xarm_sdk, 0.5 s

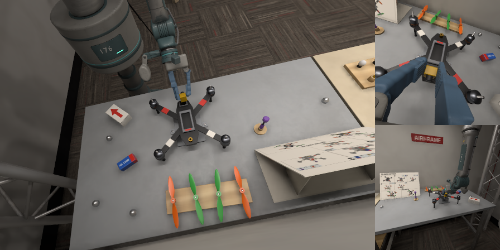R 556 169 124, 71 -20 -67, -29 -96 -2, 24. Base. Camera 968 73 684, -45 10 -89, 45 89 -12
arm.set_servo_cartesian([555.9, 169.1, 124.4, -178.4, -47.7, -17.8])
arm.set_gripper_position(231)
base.move(0.0, 0.0, 0.0)

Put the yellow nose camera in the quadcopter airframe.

arm.set_servo_cartesian([557.2, 164.8, 122.7, -179.7, -47.0, -17.4])
arm.set_gripper_position(3)
base.move(0.0, -0.2, 0.0)
